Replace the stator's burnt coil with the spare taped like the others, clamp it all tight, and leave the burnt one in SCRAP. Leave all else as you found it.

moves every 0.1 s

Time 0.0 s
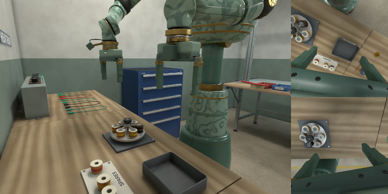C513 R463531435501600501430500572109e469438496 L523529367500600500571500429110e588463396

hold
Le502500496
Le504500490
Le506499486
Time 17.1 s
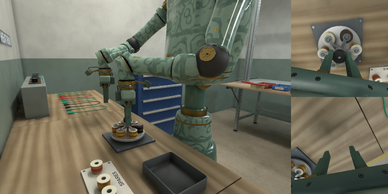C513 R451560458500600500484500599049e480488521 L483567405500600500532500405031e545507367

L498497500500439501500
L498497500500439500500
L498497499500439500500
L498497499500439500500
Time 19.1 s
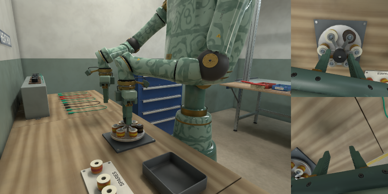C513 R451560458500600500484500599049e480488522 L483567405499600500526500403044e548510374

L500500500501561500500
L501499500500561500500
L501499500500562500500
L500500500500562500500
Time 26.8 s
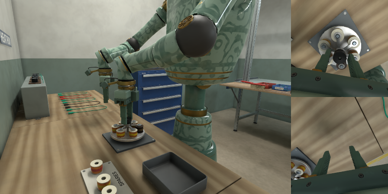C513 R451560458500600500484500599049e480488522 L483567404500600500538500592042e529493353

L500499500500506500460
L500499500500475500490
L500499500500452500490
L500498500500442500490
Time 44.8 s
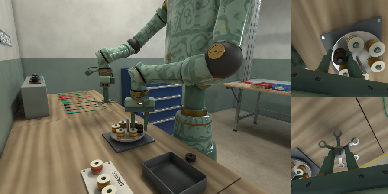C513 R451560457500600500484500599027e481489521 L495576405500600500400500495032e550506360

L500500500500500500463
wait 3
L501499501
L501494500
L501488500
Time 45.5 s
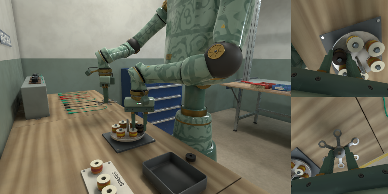C513 R451561457500600500484500599027e481489521 L495575405500600500400500495032e549506360

L501483500
R501499500 L501481500
L501478500
L501476500
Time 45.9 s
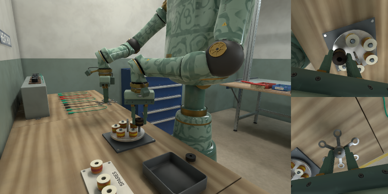C513 R451561457500600500484500599027e481489521 L495569405500600500400500495032e549505358

L500477500
L499481500
L499489500
hold
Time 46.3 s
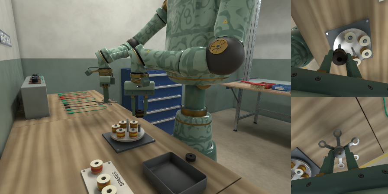C513 R451560457500600500484500599027e481489521 L495560405500600500400500495032e548504357

hold
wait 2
L504499493
L508499483
L513500470
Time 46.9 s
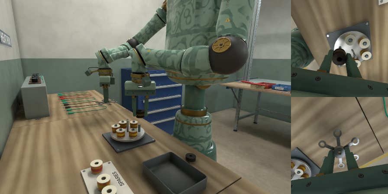C513 R451561457500600500484500599027e481489521 L496560402500600500400500495032e550503354

L517500459
L521500451e531483467
L523500446
L523501445
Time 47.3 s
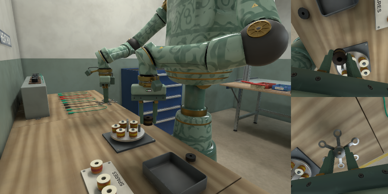C513 R451560457500600500484500599027e481489521 L504560383500600500400500495032e562496340

L523503445
L523508446
L523513447
L521517451
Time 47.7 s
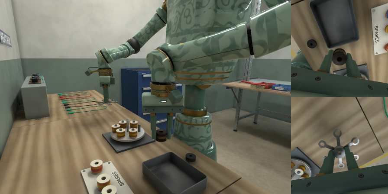C513 R451560457500600500484500599027e481489521 L514563360500600500400500495032e574484328

L518519458
L513516468
L509511479499500500500
L505505490
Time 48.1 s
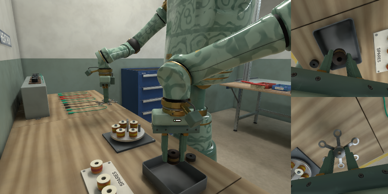C513 R451560457500600500484500599027e481489521 L519570346500600500400500496032e578479325

hold
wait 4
L500499501
hold
hold
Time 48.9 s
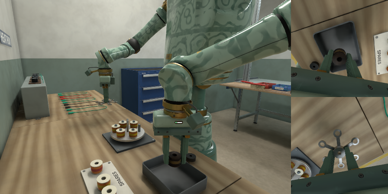C513 R451560457500600500484500599027e481489521 L520570345500600500400500495032e579479325

hold
L500509501
L500518501
L500525500
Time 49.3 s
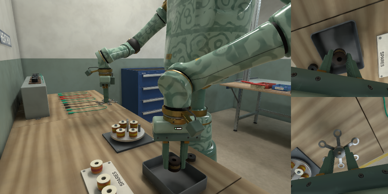C513 R451560457500600500484500599027e481489521 L520575345500600500400500495032e578481327

L500525500
L501520501
L501513500
L500507500
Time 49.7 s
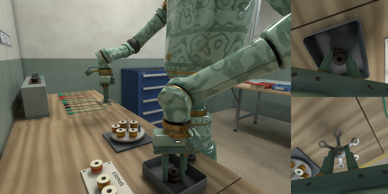C513 R451560457500600500484500599027e481489521 L520582345500600500400500495032e577486330

L500504500500500500514
hold
L500502500
hold
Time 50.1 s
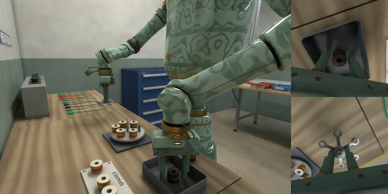C513 R451561457500600500484500599027e481489521 L519583345500600500400500495046e576487331

hold
hold
hold
hold
hold
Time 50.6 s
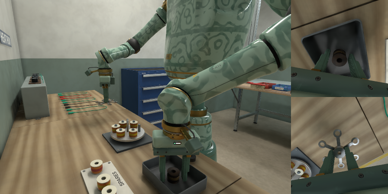C513 R451560457500600500484500599027e481489521 L520583345500600500400500495046e576486331

L500491500
L499482499
L493474498
L483472497500500500505
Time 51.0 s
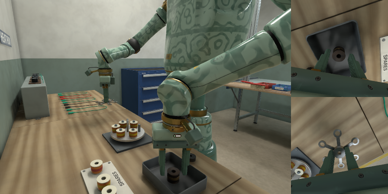C513 R451560457500600500484500599027e481489521 L518577345500600500400500495046e577483328

L466480494
L451491492500500500507
L443498491e460521517
L441499491500500500504
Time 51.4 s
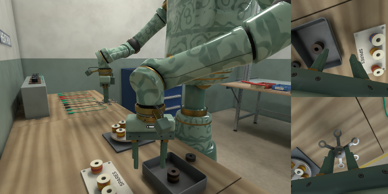C513 R451560457500600500484500599027e481489521 L500572342500600500400500495055e565487331

L445499491
L450499492
L462499494
L475499496
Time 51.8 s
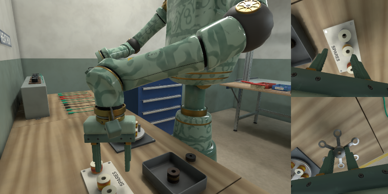C513 R451560457500600500484500599027e481489521 L481572339500600500400500495059e547491338

L488500497
hold
hold
hold
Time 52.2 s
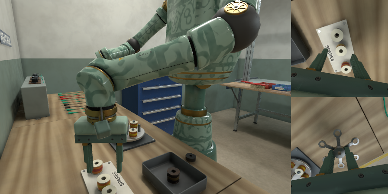C513 R451560457500600500484500599027e481489521 L477572338500600500400500495059e544491340

hold
hold
hold
L501500499
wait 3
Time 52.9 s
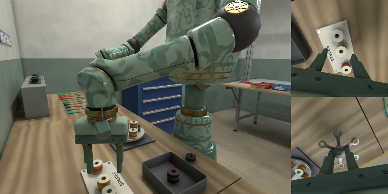C513 R451560457500600500484500599027e481489521 L477572338500600500400500495059e544491340

L499505500500500500491
L497510500500500500489
L497515500
L498517500
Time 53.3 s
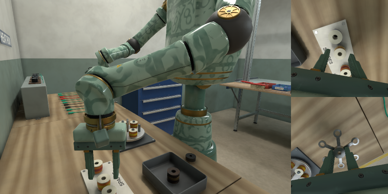C513 R451560457500600500484500599027e481489521 L476577337500600500400500495048e542492342

L500517500
L500513500
L500508500
L500504500
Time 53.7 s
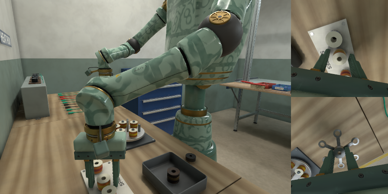C513 R451560457500600500484500599027e481489521 L476582337500600500400500495048e540493345

hold
hold
L500499501500500500460
L501499501500500500460
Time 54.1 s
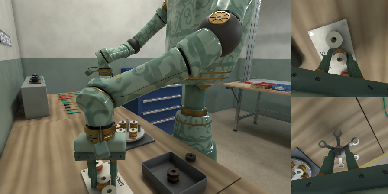C513 R451560457500600500484500599027e481489521 L476582337500600500400500495032e539493346

L500500500500500500464
hold
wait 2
L501499500
L501495500
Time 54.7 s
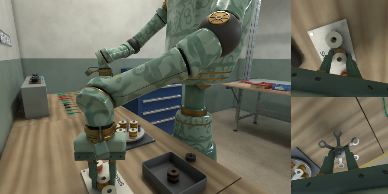C513 R451560457500600500484500599027e481489521 L476582337500600500400500495032e539493346

L500489500
L500483500
L500479500
L501481500
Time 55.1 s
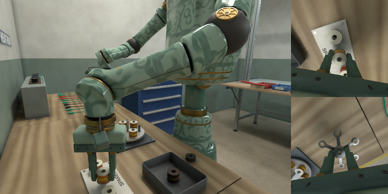C513 R451560457500600500484500599027e481489521 L476576337500600499400500495032e542492342

L501485500
L500492500
hold
hold
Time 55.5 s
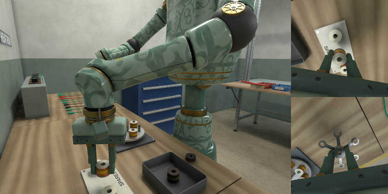C513 R451560457500600500484500599027e481489521 L476572337500600500400500495032e543491341

hold
L502493507
L505486516
L509478529
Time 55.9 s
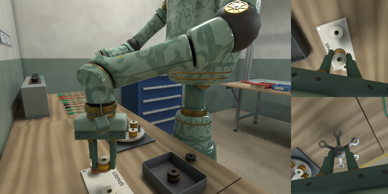C513 R451561457500600500484500599027e481489521 L476569340499600500400499495032e545491339

L512473540
L515477550
L517486557
L518494562
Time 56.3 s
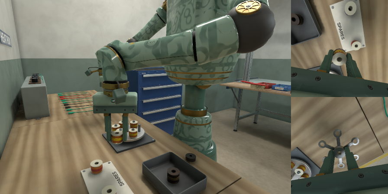C513 R451560457500600500484500599027e481489521 L482561360499600499400499495032e550491338

L518497563
L518499563
L517499563
L517500560
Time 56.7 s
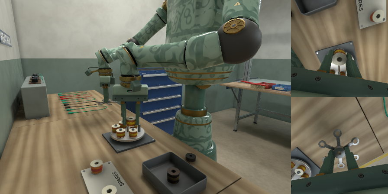C513 R451560457500600500484500599027e481489521 L489560386500600500400500495032e549497346

L516499554
L512499541e498514523
L508499528
L504500514
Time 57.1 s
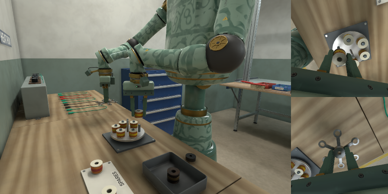C513 R451561457500600500484500599027e481489521 L495560404500600500400500495032e547503355

hold
hold
hold
L500508500
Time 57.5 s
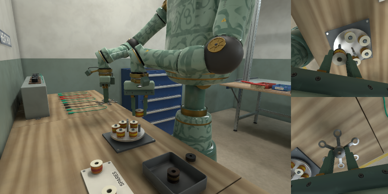C513 R451560457500600500484500599027e481489521 L495560405500600500400500495032e547503356

L500516500
L500519500
L500517500
L501514500
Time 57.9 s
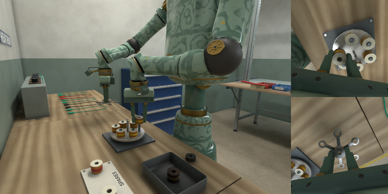C513 R451560457500600500484500599027e481489521 L495568405501600500400501495032e548504358

L501512500
L501514500
L500517500
L500515501
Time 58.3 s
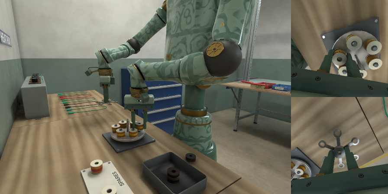C513 R451560457500600500484500599027e481489521 L495575405500600500400500495032e548505359

L500511501
hold
L501501500
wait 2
L501501500500500500510
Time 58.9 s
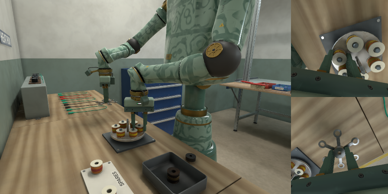C513 R451560457500600500484500599027e481489521 L495576405500600500400500495032e548506360

hold
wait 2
L500499500
hold
L500494500
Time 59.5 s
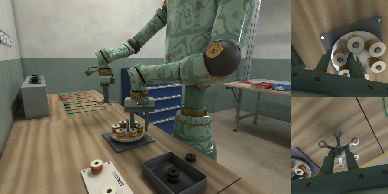C513 R451560457500600500484500599027e481489521 L495577405500600500400500495042e548506360

L500486500
R502499497 L500476500
R506499491 L500468500
R512499481 L505467495500493500500
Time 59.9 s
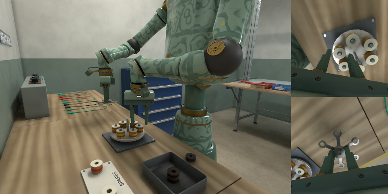C513 R452560456500600500484500599027e481489520 L495568405500600500400500495042e548504358

R519499471 L515474487500481500500
R525499462 L527485478500467500500
R529499457 L538494468500452500500
R530499454 L545500462500443499500
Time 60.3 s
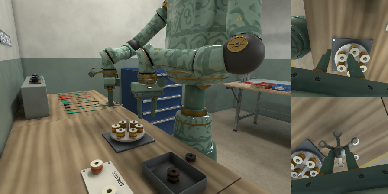C513 R461561441500600500484500599027e482492509 L504560397499600500412499453042e559503350

R530499453 L547502461500440499500e558487478
R530499453 L546506461500441500506e558483481
R530499453 L545512462500441500500e555479484
R529499456 L542520464500445499510e548480489
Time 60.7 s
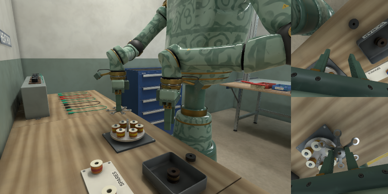C513 R474561422500600501484499599027e486493491 L523562381500600500478500403048e583496341

R527499459 L538526469500452499500
R521499467 L530526476500462500504
R515499477 L520519484499474500500
R509499487 L512511491499485500500
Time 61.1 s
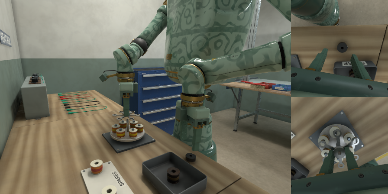C513 R483560407500600500484500599027e491492478 L536572370500600500534500406060e596490340

L505504496
L501501499500499500500
hold
hold
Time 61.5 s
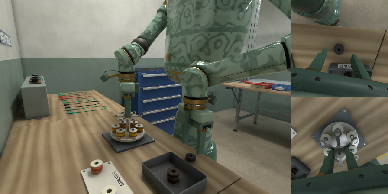C513 R484560406500600500484500599027e492492476 L537573369500600500539500408060e597490341

hold
hold
L500499501
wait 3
R500503500 L500505501500500500491
R500506500 L500511501500500500486
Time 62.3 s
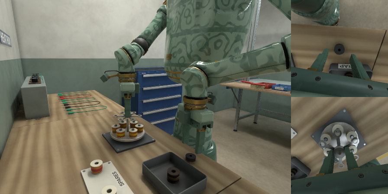C513 R484560406500600500484500599027e492492476 L537573369500600500539500408056e597490341

R500507500 L500516501
R500506500 L500518501
R501509501 L500517501
R501512500 L500513501
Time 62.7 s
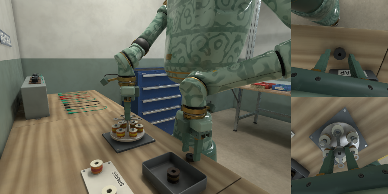C513 R484564406500600500484500599027e493493476 L537581369500600500539500408046e596494344

R500512500 L500508500
R500510500 L500504500500499500460
R500509500 L500501500500499500460
R500508500 L500500500500500500468
